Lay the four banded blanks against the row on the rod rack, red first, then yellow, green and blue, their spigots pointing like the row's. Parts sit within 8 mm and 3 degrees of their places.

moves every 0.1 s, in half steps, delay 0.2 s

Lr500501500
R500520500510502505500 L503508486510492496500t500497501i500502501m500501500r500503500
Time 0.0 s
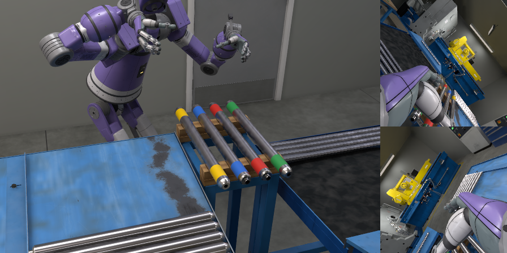C530 R482619614593511464463526411096t515488623i521606624m504606625r487607622e386639628 L543660693445509417417492555096t515512623i521394624m504394625r487393622e528714788

R497550499528504511500 L511522465522482491500t500486503i500507502m500504500r500505500
R496580498543508515500 L508538450537464484500t500496501i500504501m500505500r500505500
R495600496553510521500 L504550446549446476500t500496500i500506500m500505500r500505500
R493606500557510523500 L492552458553434471500t500494499i500509500m500509500r500509500
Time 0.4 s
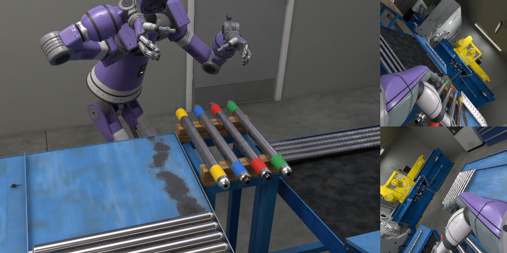C530 R481626615591520465460535415096t515488623i521606624m504606625r487607622e386638628 L545664688452520414412490547092t515504625i521399626m504396625r487397622e530712786

R490608504558510525500 L485552472555428470500t500495500i500506500m500501500r500505500
R491586508549508521500t500501500i500499500m500499500r500499500 L487542487543438475500t500489501i500505501m500504500r500505500
R492552510532506513500 L497526495528462485500t500499500i500501500m500503500
R494530513520502509500 L503520501521478492500t500495499i500506499m500509500r500508500
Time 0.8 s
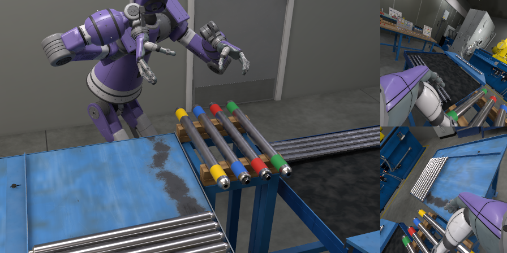C530 R479649615583547471446557438096t515488623i521606624m504606625r487607622e388639627 L545676680500557418400500500079t515499625i521407626m504402625r487405622e537705771

R494524513517502508500 L506518501517484494500t500493499i500508499m500512500r500511500
R493524511517502508500 L503516498515486493500t500497500i500499500m500504500r500504500e513474483
R493524511515502509500 L497512492515488493500t501483499i500509500m500506500r500504500e554406506
R493524511515502509500 L502518499517486494500t500499500i500504500m500503500e577348520
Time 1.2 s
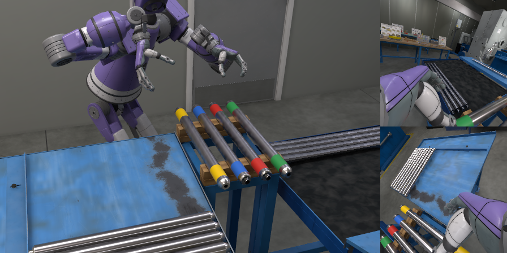C530 R478656618579557478441562449096t515489623i521605624m504606625r488606622e389639626 L547680681518567428402508484062t515491624i521414625m504413625r488415622e539701761

R492528514520504509500m500499500r500499500 L519522507518482495500t500498500i500503500m500505500r500505500e561342518
R485550528536506515500 L552532507527486495500t500499500i500502500m500501500e530398514
R477570545551508525500t500501501i500499501m500498500r500499500e502488503 L580536499536494494500t500489499i500507500m500502500e514448515
R471576563562510531500e503482505 L587536495534504498500t500501500i500501500m500502500e508478523
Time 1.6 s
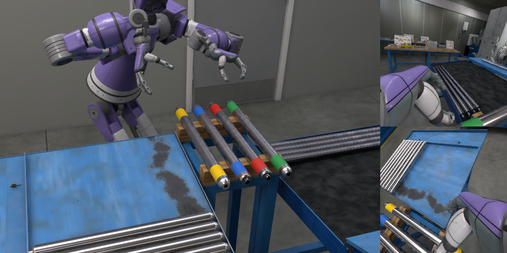C530 R476662621575564484436565459096t515489623i521605624m504605625r488605622e389639626 L549684681529573438405516474054t515486625i521418626m504417625r488418622e550678763

R467562575565510532500t500502501i500498501m500498500r500499500e506492498 L572522495523512499500i500499500m500503500
R465546583570508532500r500499500e511506491 L543510497512510500500i500498500
R464534589570508532500t500502501i500498501m500498500r500498500 Lm500501500
R465520595572508532500t500506502i500497501 L501500497500502500500
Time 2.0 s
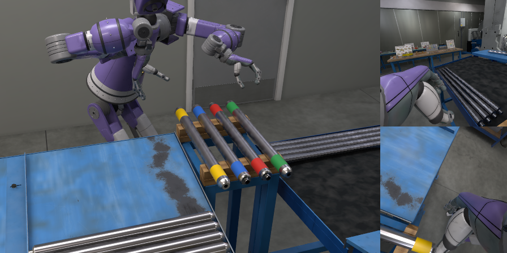C530 R469677636559580511420560492096t515490624i521603625m504603625r488604622e390637626 L565691681529584454405523481050t515485624i521420626m504420625r488419622e552670767

R472506591569508530500t500501500i500499500
R484500560545504519500t500504501i500499500m500499500e513546483
R493498523519500507500t500509502i500496501m500497500e514558481
Rt500498500i500503499m500500501e514556484
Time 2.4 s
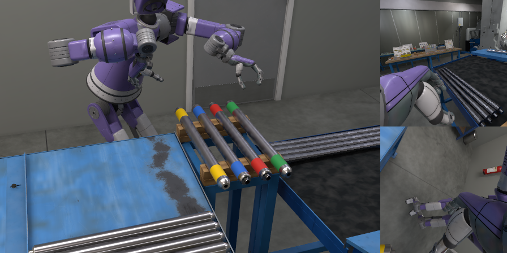C530 R462680656544577547410538522091t515494625i521599626m504602625r488602622e393640623 L566691680529584454404523482051t515486625i521420626m504420625r488419622e552669768

Rm500501500e512540490
hold
Re504516495
R500500500
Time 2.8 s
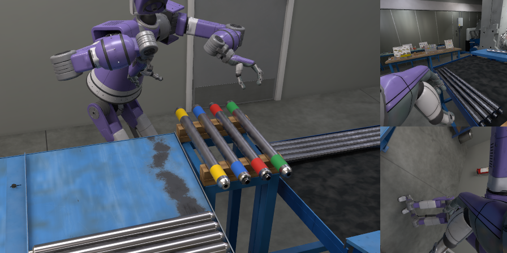C530 R462680657543575550410536523090t515494625i521597627m504601626r488602622e395651620 L566692680529584454404523482051t515486625i521420626m504420625r488419622e552670768

R499500506504502502500t500501500m500499500r500498500 L500500500
R493486538529504512500t500503501i500505499
R488470571553508521500t500512502i500499500m500496500r500497500
R500500500500500500500t500501500i500501499m500498500
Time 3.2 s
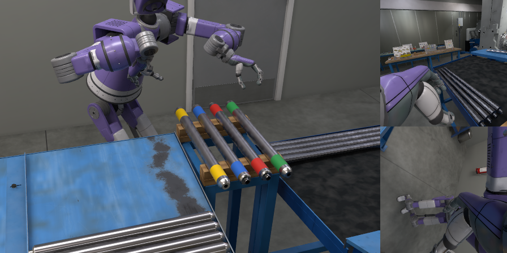C530 R461680658542574552409534525091t515493625i521598627m504601625r488601622e396653620 L566691680529584454404523482051t515486625i521420626m504420625r488419622e552669768

Rt500499500
Rt500510501i500495501m500496500
Rt501525501i500487502m500492500
Rt501530499i500484502m500491500
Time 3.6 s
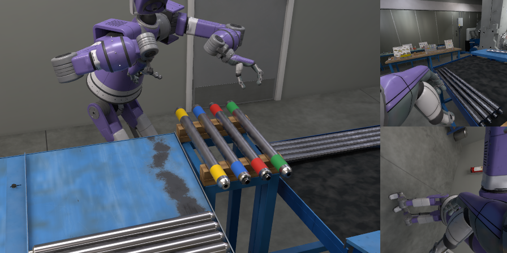C530 R461679660541573556409531527087t515497625i521599626m504599625r488599622e396652620 L566691680529584454404523482051t515486625i521420626m504420625r488419622e552669768

Rt500486497i500506498m500504500
R507500503504504500500
R518502505511508498500t499479498i500508498m500502500r500494500
R531502509521514496500t500500499i500494499m500493500r500491500
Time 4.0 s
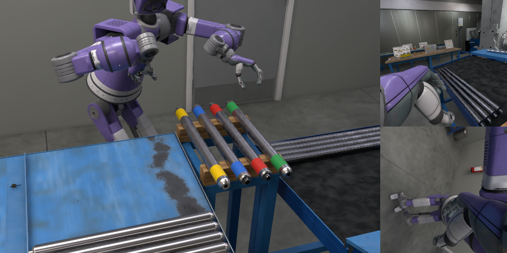C530 R461679660541572555409531527068t516510626i521592627m504595625r488599622e396652620 L566691680529584454404523482051t515486625i521420626m504420625r488419622e552669768

R548502512531522492500t500499500i500499500m500499500r500499500
R557500511535530492500i500503500m500503500r500504500
R560498509535534492500t500499500i500502500m500501500r500502500
R561496504535536492500t500501500i501500500m500501500r500501500
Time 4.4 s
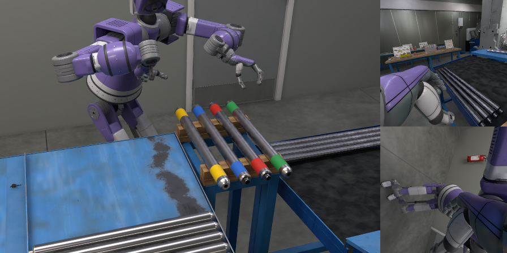C530 R469679663550561561414528543079t515499625i521594626m504594625r488594622e396652620 L566691680529584454404523482051t515486625i521420626m504420625r488419622e552669768

R561494499534538490500t500500499i501500500m500499500
R561490495532540491500t500502500i500499500m500499500r500499500
R562488489530540491500t500509501i499495501m500497500r500497500
R560486483530540491500t500503501i499500500m500499500
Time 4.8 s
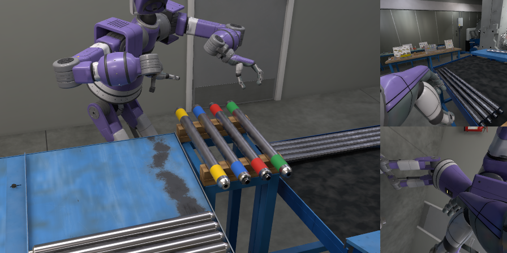C530 R482677663569543558430518570081t515499624i522595626m504595625r488596622e396657619 L566691680529584454404523482051t515486625i521420626m504420625r488419622e552669768

R559484477528542492500t500510500i500496500m500497500r500496500
R556482472529542493500t500499499i500500499r500498500
R551480468529542493500t500503500i500499500r500497500
R546478464528542492500t500512499i500492500m500493499
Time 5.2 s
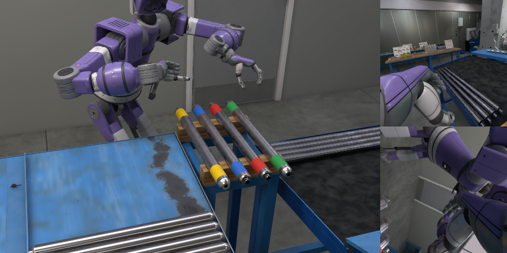C530 R496674659586528543455504589069t515507625i521591626m504592625r488592622e396667620 L566691680529584454404523482051t515486625i521420626m504420625r488419622e552669768

R545476459526542493500t500499500i501500500m500499500r500499500
R540476455527542495500t500497500i500501500m500499500r500498500
R537474450529542493500t500495500i500499500m500499501r500496500
R533476448532542494500t500499500m500498500r500497500
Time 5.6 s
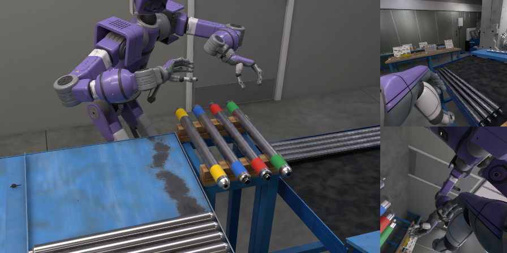C530 R506669650596518520482487598063t515511625i521588626m504588625r488590622e394676623 L566691680529584454404523482051t515486625i521420626m504420625r488419622e552669768

R530476446532540494500t500499500i500501500m500499500r500499500
R524476445530538495500t500501500i500498500m500498500r500498500
R522476441533538496500t500504500r500497500
R519480441536538496500t500515499i500491500m500496500r500497500
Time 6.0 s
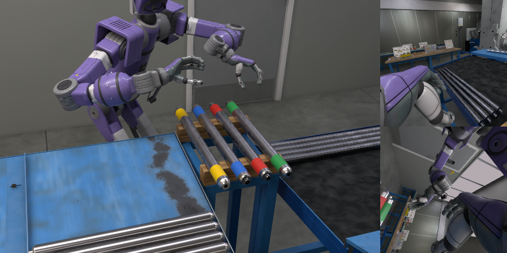C530 R512664638599513495509465593065t515507625i521588626m504587625r488587622e393681625 L566691680529584454404523482051t515486625i521420626m504420625r488419622e552669768

R516484440536536496500t500502500i500498500r500498500
R515488441536534496500t500502500i500499500r500497500
R516492443538532497500t500497500i500499500r500499500
R516498447539528499500t500502500i500499500r500497500
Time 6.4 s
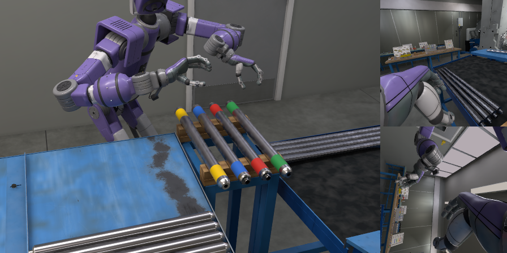C530 R516660624595515473531443576052t515515624i521582626m504583625r488584622e392682626 L566691680529584454404523482051t515486625i521420626m504420625r488419622e552669768

R519502448542528499500t500510499i500495499m500497499
R522508453542524502500t500501500i500499500m500499500
R527514460544520506500t500497500i500499500m500498500
R534520467546516509500
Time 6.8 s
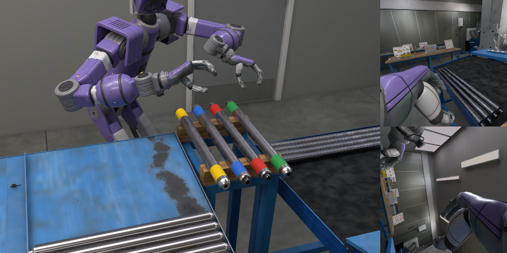C530 R520660613588525460544424548046t515519624i521579625m504581625r488581622e394682625 L566691680529584454404523482051t515486625i521420626m504420625r488419622e552669768

R541526474547514511500
R548530486546508513500
R556534498543504515500e557488478
R563536510541498519500e565498480
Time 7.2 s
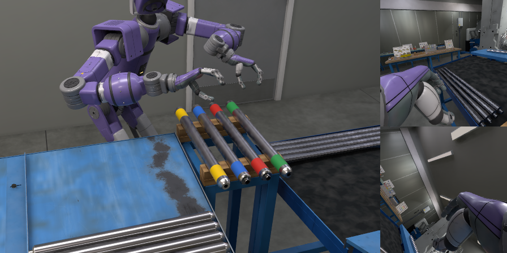C530 R527665606581544462553417516050t515515624i521580626m504580625r488580622e400677620 L566691680529584454404523482051t515486625i521420626m504420625r488419622e552669768

R570540524538492523500
R576538537539486528500
R579538550535480530500
R577534558529476531500
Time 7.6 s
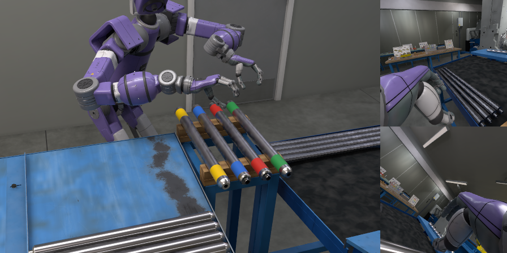C530 R540674610574565480565424494050t515514624i521580626m504580625r488580622e413676616 L566691680529584454404523482051t515486625i521420626m504420625r488419622e552670768

R573532563526474533500
R570530567524470534500
R564528564521470534500
R558526562520468532500
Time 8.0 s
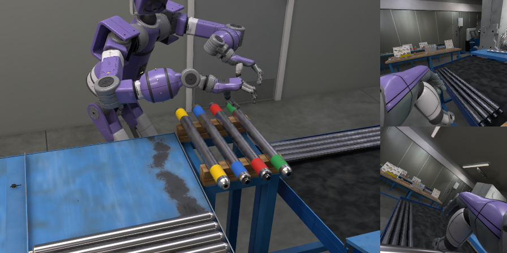C530 R555682622557582507582443492050t515514624i521580626m504580625r488580622e432672614 L566691680529584454404523482051t515486625i521420626m504420625r488419622e552670768

R553524561520468532500
R548522553521468529500
R547520544523470528500
R542516533522474524500
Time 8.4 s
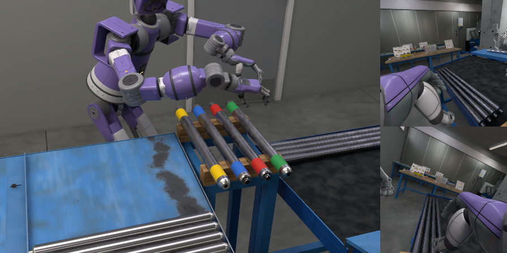C530 R566688636532590530593465505050t515514624i521580626m504580625r488580622e453671618 L566691680529584454404523482051t515486625i521420626m504420625r488419622e552670768

R529510520519482514500
R516506511511490507500
R507504503505496504500
hold
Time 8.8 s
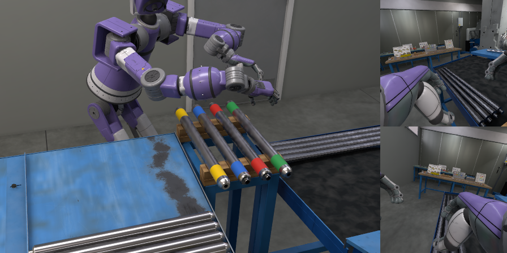C530 R572691643513587547596477518050t515514624i521580626m504580625r488580622e472670627 L566691681529584454404523482051t515486625i521420626m504420625r488419622e552670768

hold
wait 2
B500497501
B500493502
B500488503
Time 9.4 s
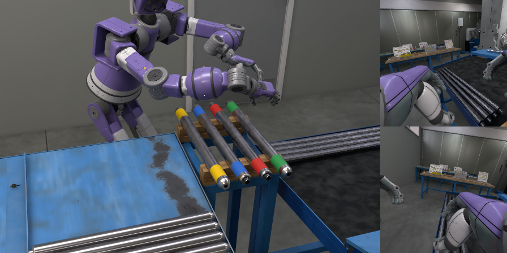C530 R573691643511587548596478518050t515514624i521580626m504580625r488580622e474670629 L566691680529584454404523482051t515486625i521420626m504420625r488419622e552670768

B500485503
B500481504
B500478505
B500475506
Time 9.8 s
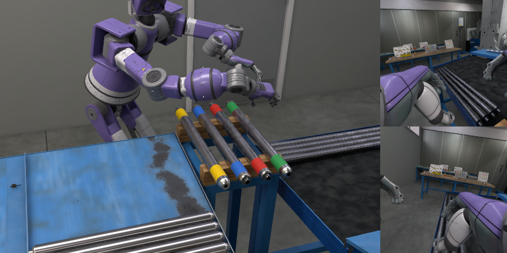C530 R572691640511587548596478519050t515514624i521580626m504580625r488580622e473670625 L564691678529584454404523481051t515486625i521420626m504420625r488419622e550670765

B500471507
B500469507
B500466508
B500465508
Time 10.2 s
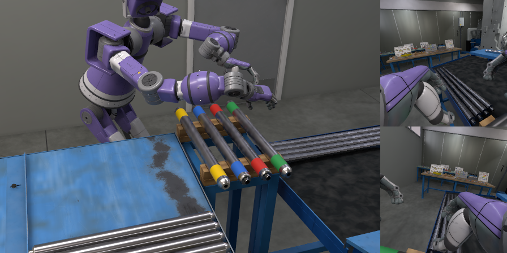C530 R568691634510587548595478520050t515514624i521580626m504580625r488580622e470670617 L560691671530584455405523480051t515486625i521420626m504420625r488419622e545670758

B501463509
B501461509
B500461509
B500460509
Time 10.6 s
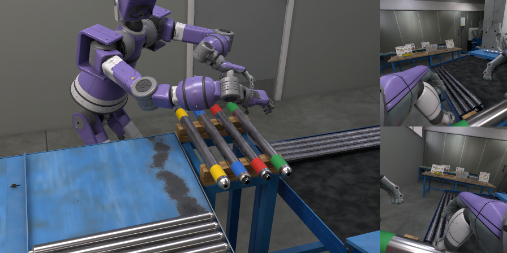C530 R564691624509587548595478523050t515514624i521580626m504580625r488580622e466670605 L555691661531584456405523478051t515486625i521420626m504420625r488419622e537670748

B500460510
B500460510
B500461509
B501462509
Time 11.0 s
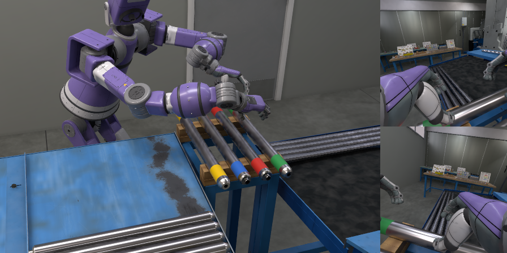C530 R559691613507587549594478525050t515514624i521580626m504580625r488580622e462670591 L549691650532584457406523475051t515486625i521420626m504420625r488419622e529670736

B501463509
B500465508
B500467507
B500470507
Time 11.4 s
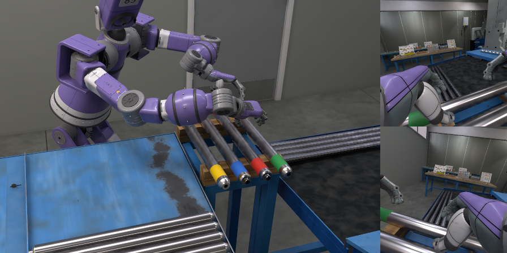C530 R555691602506587549593478528050t515514624i521580626m504580625r488580622e458670578 L544691638533584457407523472051t515486625i521420626m504420625r488419622e521670724

B500474507
B500476506
B500479505
B500483504
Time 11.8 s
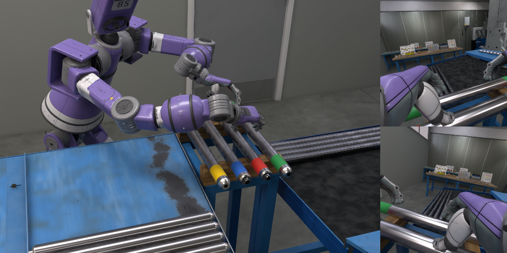C530 R551691593505587549593478530050t515514624i521580626m504580625r488580622e455670567 L540691629534584458407523471051t515486625i521420626m504420625r488419622e516670715

B500487503
B500491502
B500495501
hold
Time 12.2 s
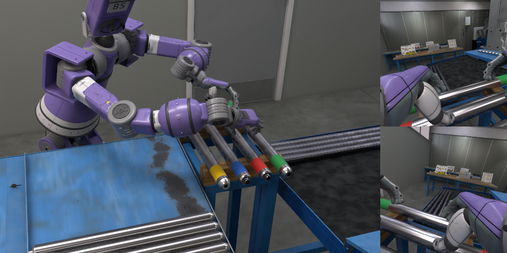C530 R549691588504587549592478531050t515514624i521580626m504580625r488580622e454670561 L537691624535584459408523469051t515486625i521420626m504420625r488419622e512670709

hold
R502510499 L502510499
R503522498 L503522498
R506538494 L504540495
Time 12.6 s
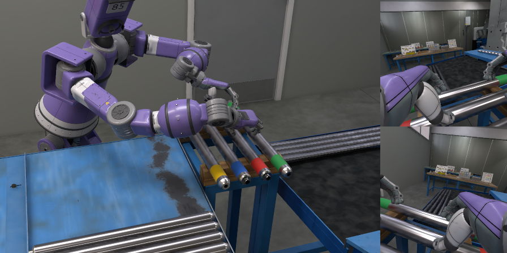C530 R549691587504587549592478531050t515514624i521580626m504580625r488580622e453670560 L537691623535584459408523469051t515486625i521420626m504420625r488419622e512670708

R508550495 L507550496
R510554496 L510554496
R510552501 L510550501e495520503
R510544501 L508544502e496514505
